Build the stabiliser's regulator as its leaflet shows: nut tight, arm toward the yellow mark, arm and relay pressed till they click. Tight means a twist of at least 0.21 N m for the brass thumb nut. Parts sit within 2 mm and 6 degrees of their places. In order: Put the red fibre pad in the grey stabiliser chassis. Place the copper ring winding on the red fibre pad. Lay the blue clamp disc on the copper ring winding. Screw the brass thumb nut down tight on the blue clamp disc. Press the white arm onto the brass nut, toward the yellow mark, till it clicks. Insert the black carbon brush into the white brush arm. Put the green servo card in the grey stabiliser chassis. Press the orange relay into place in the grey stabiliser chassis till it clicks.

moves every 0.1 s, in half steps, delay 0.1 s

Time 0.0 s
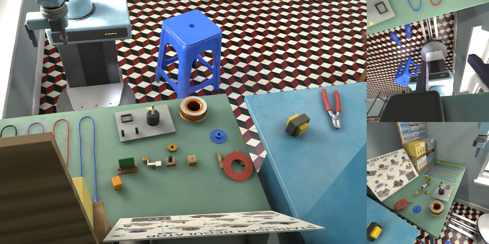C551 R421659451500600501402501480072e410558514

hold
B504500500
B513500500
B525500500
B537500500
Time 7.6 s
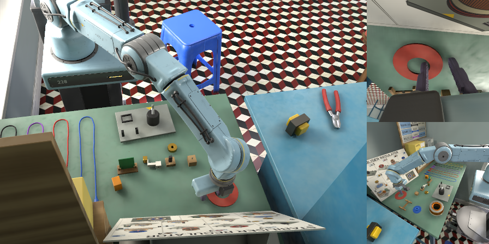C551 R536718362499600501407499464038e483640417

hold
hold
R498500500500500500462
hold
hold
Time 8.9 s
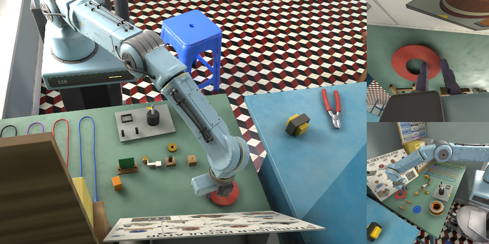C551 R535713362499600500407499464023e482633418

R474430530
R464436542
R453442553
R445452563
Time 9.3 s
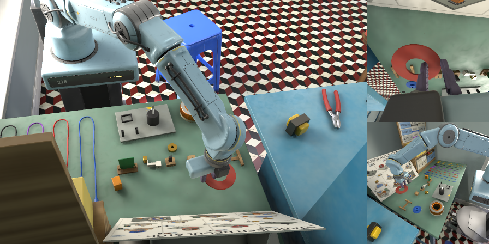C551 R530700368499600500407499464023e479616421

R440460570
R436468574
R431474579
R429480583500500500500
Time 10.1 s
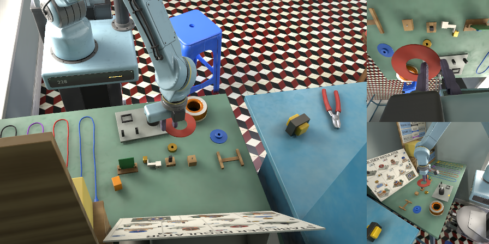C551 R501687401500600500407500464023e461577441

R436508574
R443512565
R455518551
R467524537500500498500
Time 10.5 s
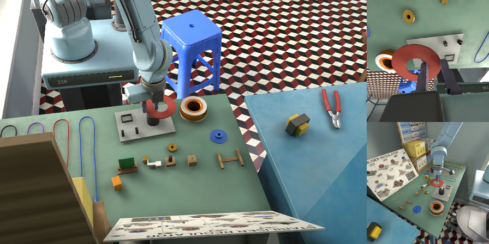C551 R487689417499600500407499464023e455570448

R479522525
R492512511
R498504502
hold
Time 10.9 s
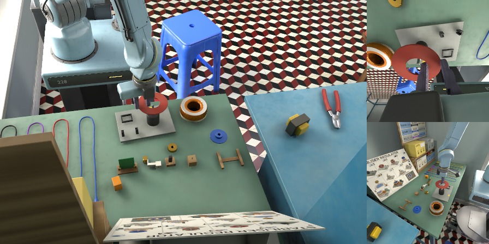C551 R482693423500600499407500464023e455569449

hold
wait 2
R500498500
hold
hold
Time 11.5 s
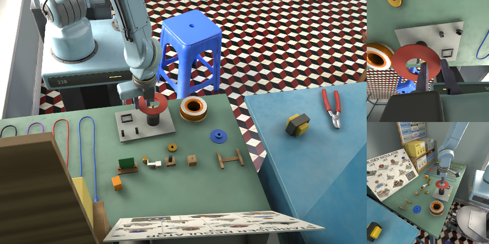C551 R482693423500600499407500464023e455569449

hold
R500504500
R500510502
R500524502
R500536502
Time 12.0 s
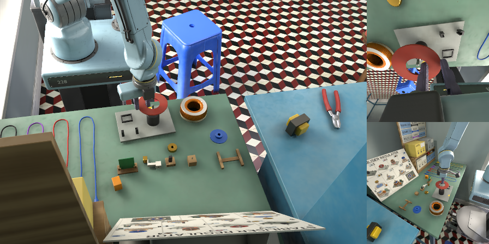C551 R482696423500600499407500464023e456571447

R500540500
R500538500
R500530500
R500518500
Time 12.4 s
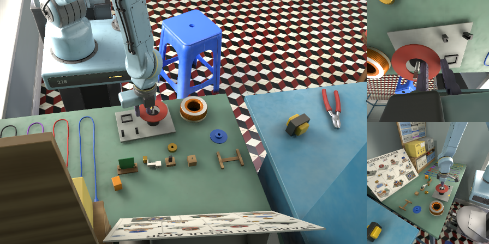C551 R482703423500600500407500464023e460575444

R500508500
R500504500498500500514
R500500500500500500510
hold
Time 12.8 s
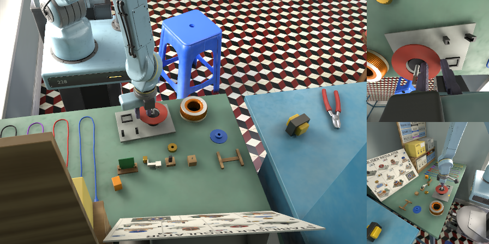C551 R482705423500600499407500464031e462577442

hold
hold
hold
hold
R500476500
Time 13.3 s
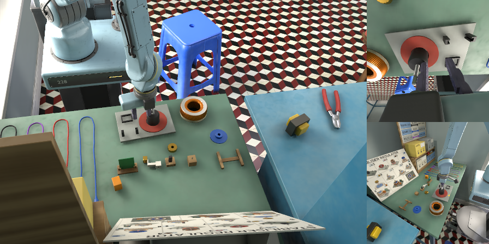C551 R482705423500600499407500464033e462577442

R500452500
R498442502
R504446501500496502505
R529460508500480502500
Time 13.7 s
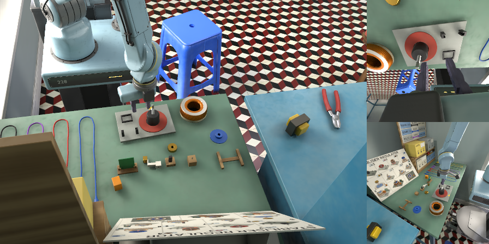C551 R482695423500600499407500463033e457571447

R559472517500462500500
R589490525500452500500
R604506531500448500500
R606522531500450500500
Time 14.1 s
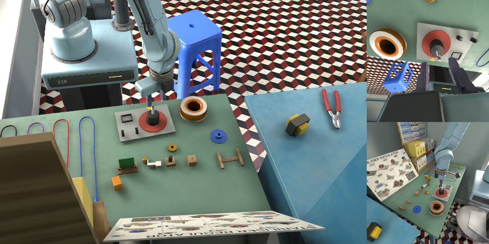C551 R496690428500600499422499438038e458570452

R593532527500456500500
R574544523500462500500
R553550516500470500500
R532548509500480500500
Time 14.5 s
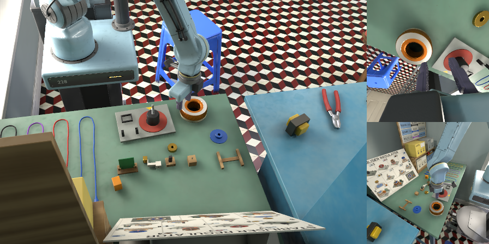C551 R516700434499600499447499415038e473581450

R515542504500486500500
R504524501
hold
R500500500
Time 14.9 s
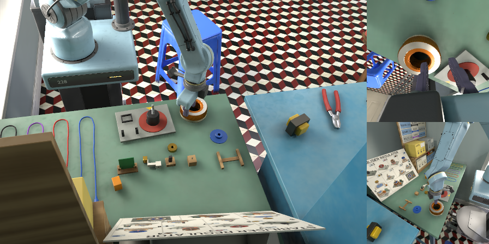C551 R518705434499600499453499412038e477585449

hold
R500502500
R500506500
R502514498502500498500
R502518498
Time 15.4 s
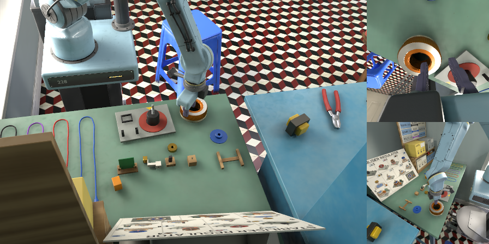C551 R518707434500600500453500412038e478586448

R500520500
R500522502
R500522500
R500522500
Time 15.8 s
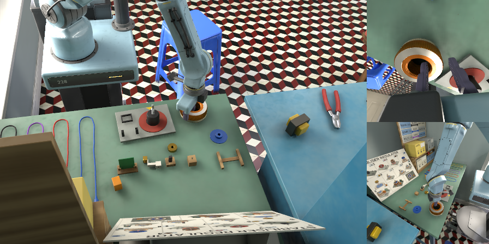C551 R518712434500600500453500412038e480589447

R500520500
R497512496
R495504493
hold
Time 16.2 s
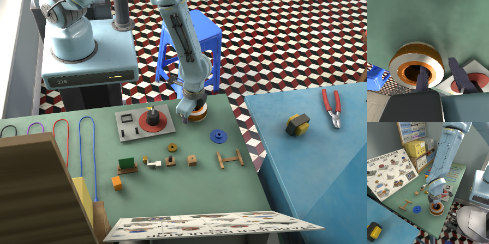C551 R518714434500600500453500412038e481591446

hold
R500500500500500500462
hold
hold
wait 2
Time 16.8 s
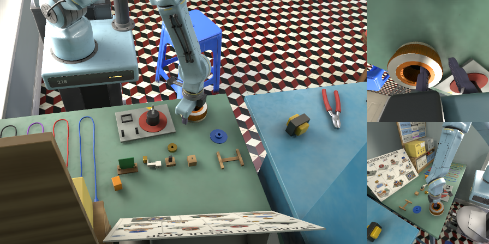C551 R518714433500600500453500412035e481591446

hold
hold
hold
hold
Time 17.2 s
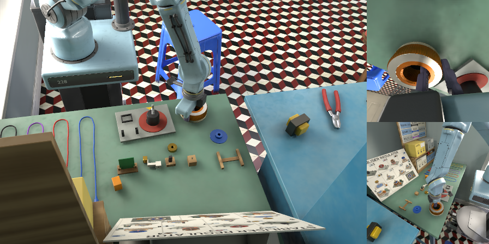C551 R518714433500600500453500412025e481591446

hold
R500492500
R500478498
R496452499
R491430497
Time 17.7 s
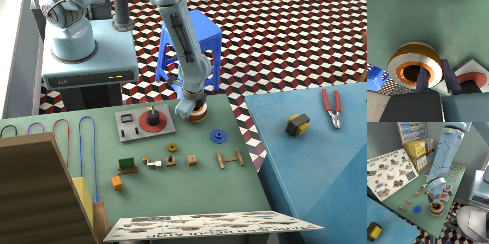C551 R518712433500600500453500412025e479588447

R483416492
R474418490
R461430486
R451442483
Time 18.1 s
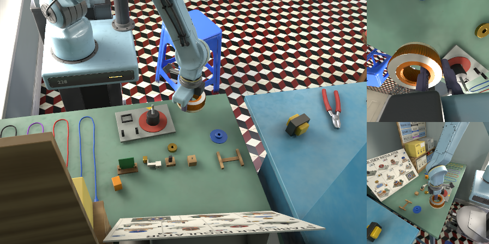C551 R514698432500600500453500412025e471580449

R444450478
R438456477
R434466475
R434476475
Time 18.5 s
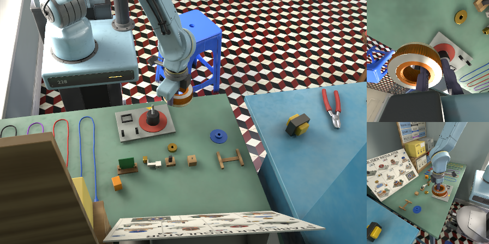C551 R502688427500600500453500412025e458571449

R436488475
R442496478
R455506484
R470512490
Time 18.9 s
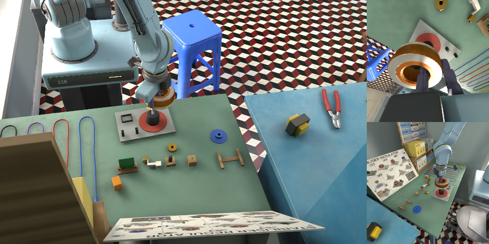C551 R487687421500600500453500412025e449568446

R485508496
hold
hold
hold
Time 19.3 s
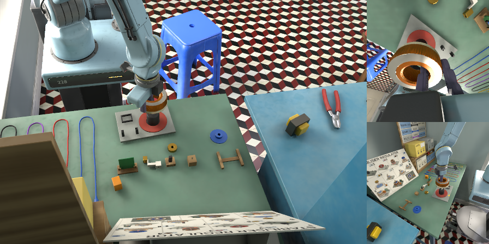C551 R484689420500600500453500412025e449568445

R500500502
R500508502502500498500
R500520502
R500530502
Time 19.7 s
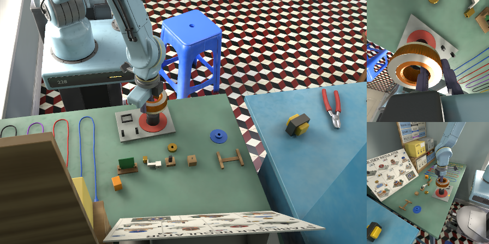C551 R484691420501600500453500412025e449569444

R502534502
R500532502
R498522500
R500512502
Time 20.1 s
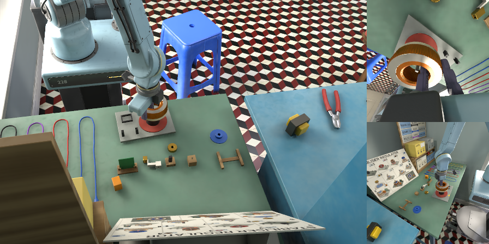C551 R484699420501600500453500412025e455574440

R500508502
R500508502
R500508500
R500506502
